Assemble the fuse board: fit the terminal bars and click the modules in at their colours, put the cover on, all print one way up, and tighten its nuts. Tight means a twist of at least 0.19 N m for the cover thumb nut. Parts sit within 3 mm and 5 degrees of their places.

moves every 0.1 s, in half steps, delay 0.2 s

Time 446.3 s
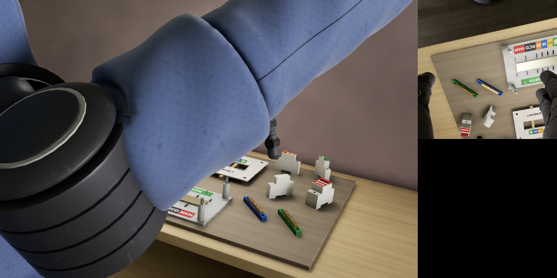C519 R525587503500600500425500567152t500408677i515590678m485590678e576473410

R497498501
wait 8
Rt500501500i500499500m500499500
R497506498t500509500i500491500m500491500
R497512498t500512500i500488500m500488500
R497508501t500511499i500489499m500489499
Rt500508499i500490499m500490499
R496498499t500506500i500489500m500489500
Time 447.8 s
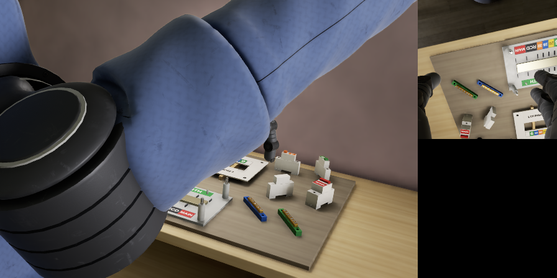C519 R525589503500600500425500567138t500419677i515580679m485580679e576474410

Rt500506500i500488500m500488500
Rt500506500i500488500m500488500
Rt500507500i500488500m500488500
Rt500508500i500488500m500488500
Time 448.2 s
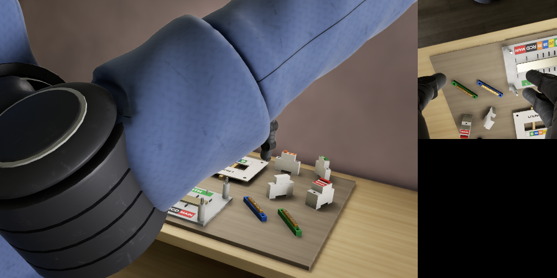C519 R525589503500600500425500567116t500427677i515566678m485566678e576474410

R494496501t500509500i500488500m500488500
Rt500509500i500488498m500488498
Rt500509500i500488492m500488492
Rt500509500i500488487m500488487
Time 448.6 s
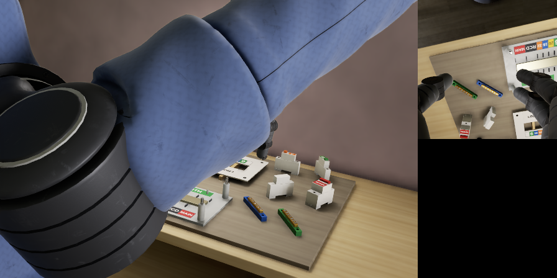C519 R525589503499600500425500567095t500435677i515553678m485553678e576474410

Rt500510500i500488485m500488485
Rt500510498i500489490m500489490
R497492498t500512491i500490495m500490495
R497484498t500512485i500491498m500491498e502488501
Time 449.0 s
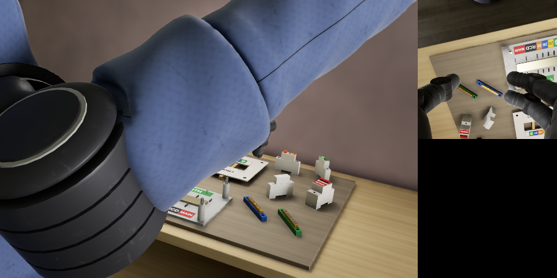C519 R525589503500600500425500567064t500448677i515534663m485534663e576474410

R497472501t500511484e501476503
R497462501t500510491i500495500m500495500e501468503
R496456499t500508496i500496500m500496500e502464501
R496446499t500507499e500458500
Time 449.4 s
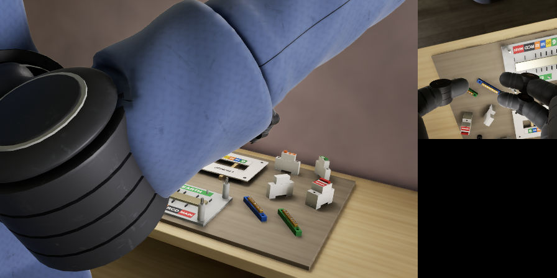C519 R525586503500600500425500567040t500463663i515525660m485525660e576471410

R497450501t500505500e500460500
R497458501t500507500e502464501
R497460501t500504499i500498499m500498499e503466502
R496458499t500507497i500495498m500495498e502464501
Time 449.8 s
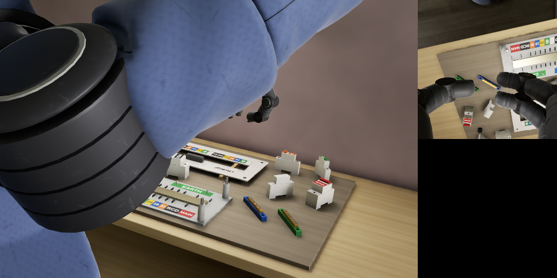C519 R525575503500600500425500567027t500472658i515522660m485522660e576461410

R496458499t500510495i500490496m500490496e502466501
R497458498t500500501i500500501m500500501e502466501
R498460499t500497503i500504502m500504502e502466501
R497462501e501466503
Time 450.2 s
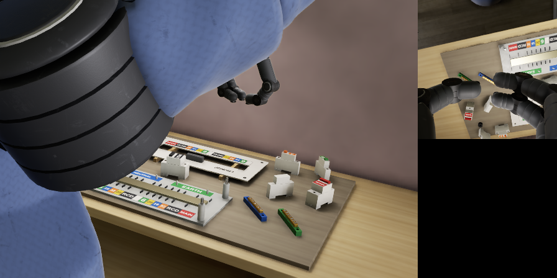C519 R525566503500600500425500567011t500482655i515515657m485515657e576452410

R496460499e501466503
R496460499e503468502
R496460499e503466502
R497458501e501464503
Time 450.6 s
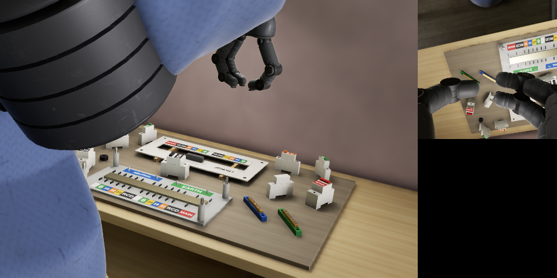C519 R525557503500600500425500567020t500477659i515520660m485520660e575444410

R497458501e502464501
R496458499e502466501
R496460499e502466501
R496462499e503468502
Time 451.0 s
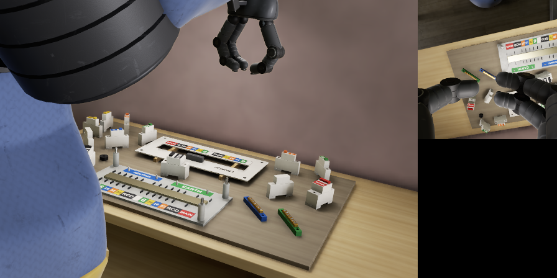C519 R525548503500600500425500567021t500477659i515521660m485521660e576435410

R496464499e502468504
R497470501e504470505
R497480501e504482505
hold
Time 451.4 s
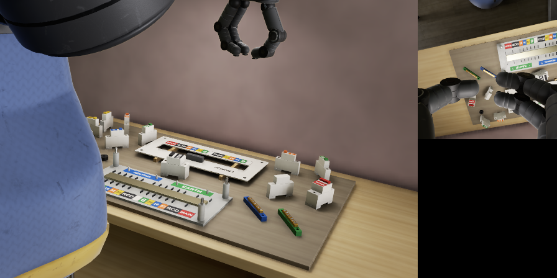C519 R525541503500600500425500567021t500477659i515521660m485521660e576427410

hold
hold
hold
hold
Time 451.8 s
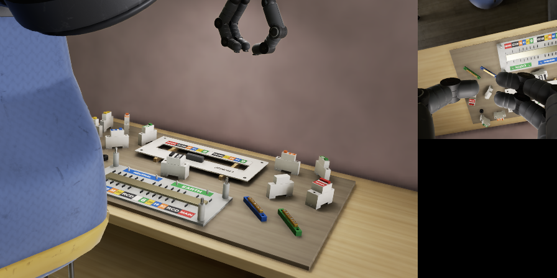C519 R525539503500600500425500567021t500477659i515521660m485521660e576424410

hold
B503505503
B507514509
R494500506 B511523514
B515532519
B518540524
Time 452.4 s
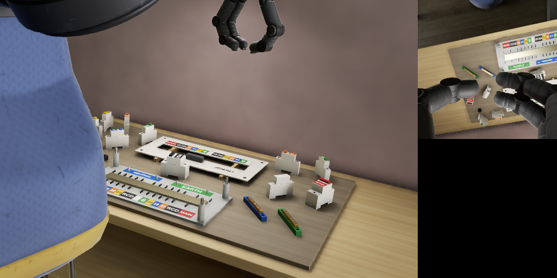C519 R523539506499600500425499566021t500477659i515521660m485521660e574424416

B521547528
B524552531
B526556534
B526559535
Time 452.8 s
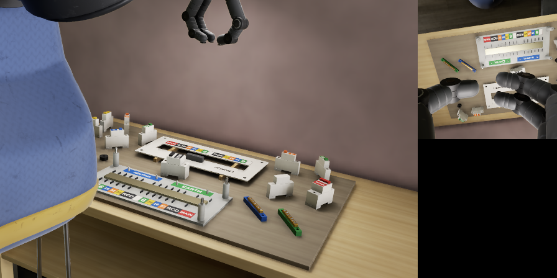C519 R504540531500600500420500560021t500477659i515521660m485521660e562424444

B527561536
B528561537
B527559536
B525555533
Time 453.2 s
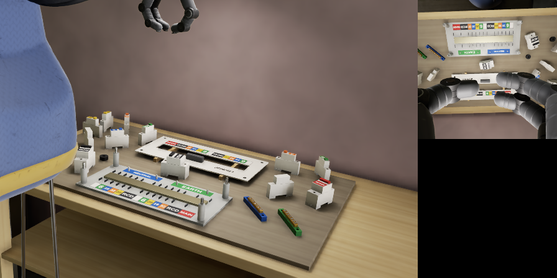C519 R474539564500600500414500551021t500477659i515521660m485521660e541424483

B523550530
B520545527
B517538523
B514530518
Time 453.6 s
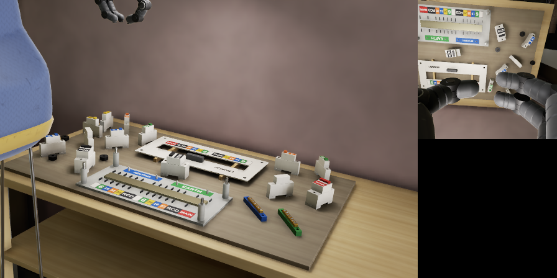C519 R441539594500600499409500542021t500477659i515521660m485521660e518424519

B510521513
B505511507
hold
hold
